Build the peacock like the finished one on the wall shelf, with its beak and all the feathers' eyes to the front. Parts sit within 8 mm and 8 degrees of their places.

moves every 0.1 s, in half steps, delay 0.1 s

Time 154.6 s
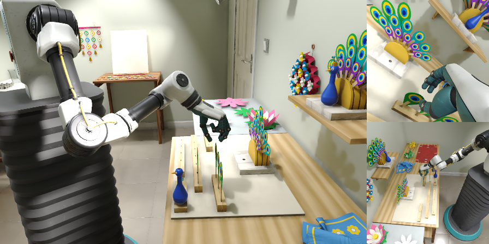C521 R523592455509599495600491501020t515529624i524565625m506564625r490540566l479539559e434565406

R502518504498500502500t500504500i500495500m500495500
R504538504
R504546504498500502500t500504500i499494500m500495500
R502538504t500504500i499494500m500494500
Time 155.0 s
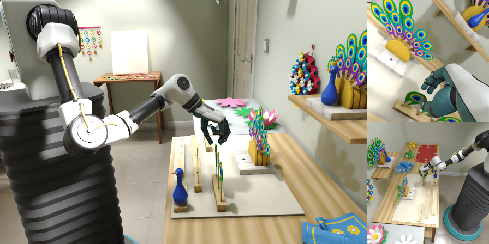C521 R524597455508600494600492501013t515532624i524560626m506560626r490540566l479539559e432568410

R500520504i500494500m500495500
Rt500504501i500494500m500494500
Rt500504500i500494499m500494499
Rt500505500m500496500
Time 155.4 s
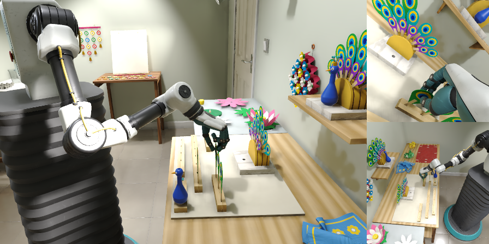C521 R524601455508600494600492501003t515536624i524554626m506555626r490540566l479539559e431569412

R500496502t500506500i500498500
R500492502t501507498i499498499m500498499
R500472504t501512495i498494497m499494496r500500497l500500498
R501448506t502517492i497491496m499491494l501500497
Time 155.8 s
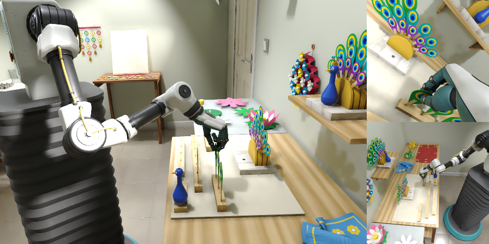C521 R524600455508600494600492501000t515539625i524552626m507552626r490540566l479539559e432569411

R511428511m499492495r500500497
R523420514m499492496r500500497l501501498
R542410520502500500500r500500497l501500498
R557402527504500500500t502516494l500500498
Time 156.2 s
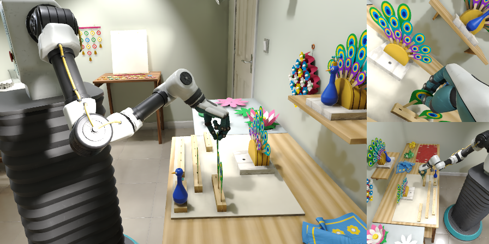C521 R526589456508599494600492501000t515540624i523551625m506551625r490540562l479540556e438566411

R567398530506500499500i499491497r500500497l500500498
R571400531508500501500
R573404533510500499500r500501497l500501498
R576408535512500499500
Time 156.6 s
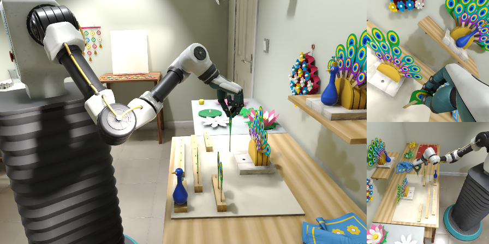C521 R539570461508600498600492501000t515539624i524550625m506551625r490540559l479540554e454562419

R580416539514500499500
R584424542516500498500t502517494i497493497r500501499l500501498
R591440550516500498500
R594460555516500497500
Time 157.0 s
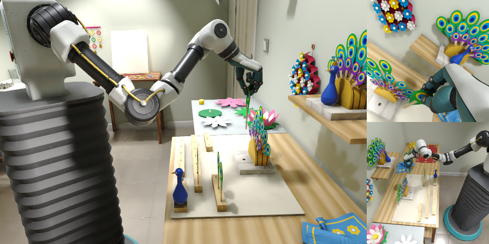C521 R555554469508599507600492500000t515539624i524550625m506551625r490541557l478541552e469555436

R584492562506502497500r499502499
R564524564494502497500
R538556559482500496500
R516574545478500496500
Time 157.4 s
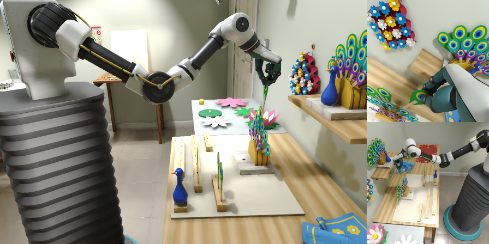C521 R572551480508599512600492499000t515539624i523551625m506551625r490543556l478542551e477546456

R500570524482500498500
R497550508
R496522500
R498506500
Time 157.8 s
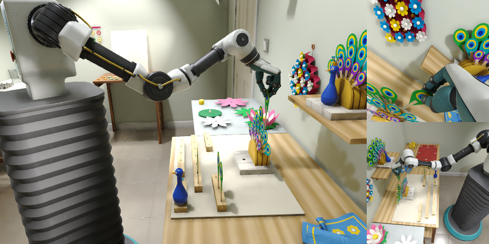C521 R574564486509600500600491501000t515539624i523551625m506551625r490543556l478542551e474548464

hold
hold
hold
R496496500
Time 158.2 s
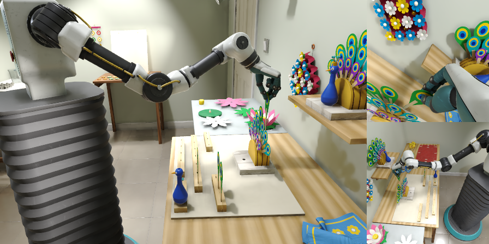C521 R574566486509600500600491501000t515539624i523551625m506551625r490543556l478542551e474549464

hold
R494496497
R494494497
hold
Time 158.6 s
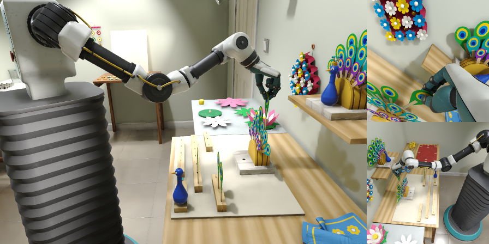C521 R574566486509600500600491501000t515539624i523551625m506551625r490543556l478542551e474549464

hold
hold
R498504500502498500500
R498510500504498500500
R498514500506498499500
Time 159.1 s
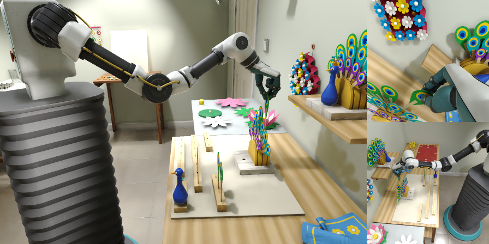C521 R574566486509600501600491501000t515539624i523551625m506551625r490543556l478542551e474549464

R498510500
R498518500t501516494i499491496m500493497
R496532502502500500500
R496542502
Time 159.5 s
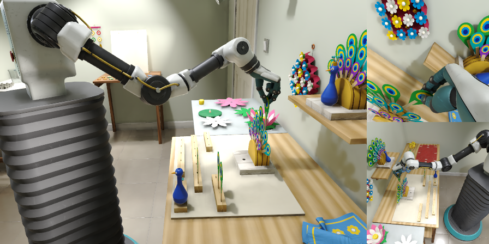C521 R574570486509600503600491502000t515539624i524550625m506551625r490543556l478542551e473551462

R496538500i497493497m499492496
R496522500
R496508500
hold
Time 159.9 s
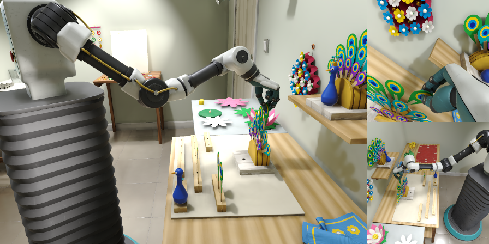C521 R574576486510599504600490502000t514539624i523550625m506551625r490543556l478542551e471553461

hold
R496494500
R496484500
R498478500
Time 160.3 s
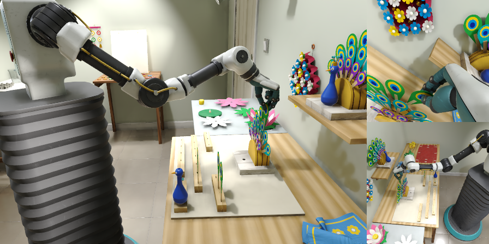C521 R574576486509599504600491502000t514539624i523550625m506551625r490543556l478542551e471553461

R498476500
hold
hold
R496494500
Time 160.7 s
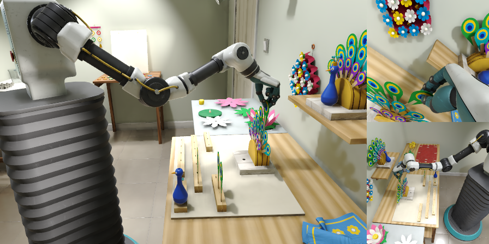C521 R574573486509599504600491502000t514539624i523550625m506551625r490543556l478542551e472552462

hold
hold
R498496502496506498500
R496498502494510499500
R496498504492512499500
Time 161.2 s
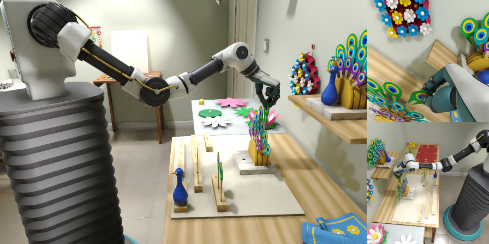C521 R574573486510599503600490499000t514539624i523550625m506551625r490543556l478542551e472552462

R496500502494510499500
R498504502
R496510498
R496514498
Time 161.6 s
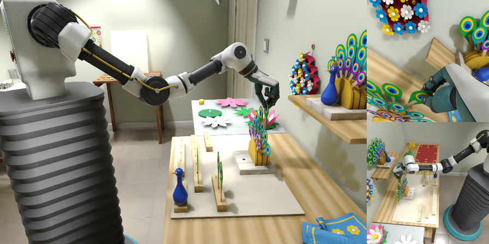C521 R574574486510599499599490494000t514539624i523550625m506551625r490543556l478542551e471552465

R496512500t502516494m499491495
R498506502
hold
hold
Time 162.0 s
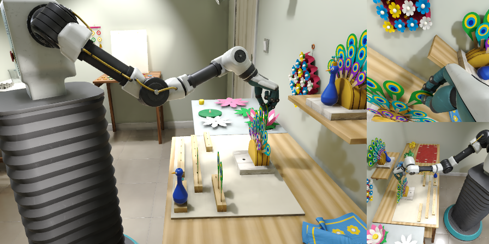C521 R574577486510599499599490494000t514539624i523550625m506551625r490543556l478542551e471552465

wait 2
R496498498
R496514498
R496526500
R496524502
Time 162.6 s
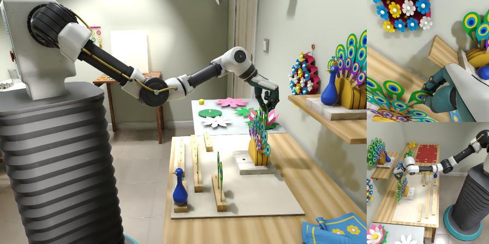C521 R574578486510599499599490494000t514539624i523550625m506551625r490543556l478542551e471553465

hold
hold
hold
Rt501508498i499497499m499495498
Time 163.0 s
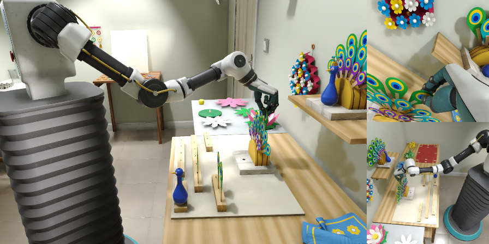C521 R574581486510599499599490494000t514539624i523550625m506551625r490543556l478542551e470553465

R498500500t500499500i500499500m500499500
Rt500498500i500502500m500502500
Rt500496500i500504500m500504500
R498494500t500491499i501511500m500512499r500499502l500499501
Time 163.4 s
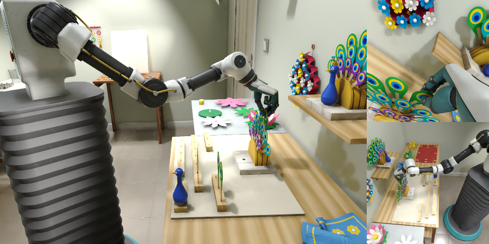C521 R574581486510599499599490494000t514537625i523551625m506552625r490543556l478542551e470553465

R496486500t501491500i500513500m500512500r501497503l501497503
R496470500t501495500r500498506l501498505
R494452499i500504500r500499504
R487438493498500500500l500500502
